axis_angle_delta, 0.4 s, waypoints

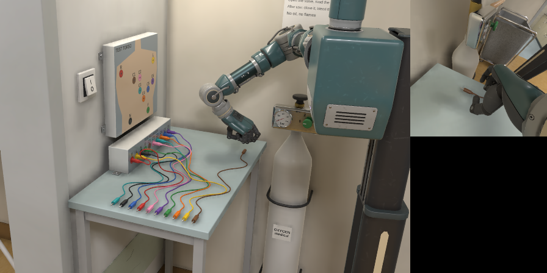R 268 -478 53, -5 -33 -94, -99 17 -1, 23, tips 17 21 107, 17 73 108, 6 43 74, -10 41 66, -21 39 59. Base. Camera 222 1074 656, 11 -93 -36, -99 -13 4

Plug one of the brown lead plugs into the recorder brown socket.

position: -0.4 -1.4 -0.5; rotation: -0.11 0.22 -0.97 2.8; gripper: 2.3; thumb: 0.0 0.0 0.0; index: 0.0 0.0 0.0; middle: 0.0 0.0 0.0; ring: 0.0 0.0 -0.1; little: 0.0 0.0 0.0
base: 0.0 0.0 0.0
